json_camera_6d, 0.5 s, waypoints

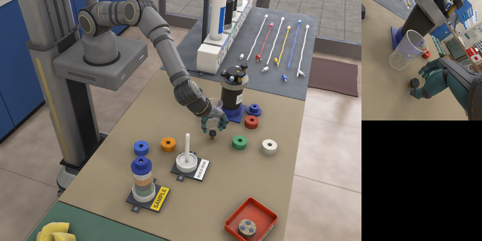R 110 27 1153, -1 75 66, 93 -23 28, 42, tips 12 12 104, 18 66 105, 4 67 105. Base. Camera 830, 1 -75 -66
{"arm": {"position": [0.110, 0.027, 1.153], "rotation": [-0.358, -0.622, 0.697, 0.934, -0.228, 0.277], "gripper": 0.042, "thumb": [0.012, 0.012, 0.104], "index": [0.018, 0.066, 0.105], "middle": [0.004, 0.067, 0.105]}, "base": [0.000, 0.000, 0.000]}

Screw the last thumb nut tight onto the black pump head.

{"arm": {"position": [0.110, 0.039, 1.164], "rotation": [-0.358, -0.622, 0.697, 0.934, -0.227, 0.277], "gripper": 0.025, "thumb": [0.013, 0.021, 0.104], "index": [0.018, 0.057, 0.105], "middle": [0.004, 0.057, 0.105]}, "base": [0.000, 0.000, 0.000]}
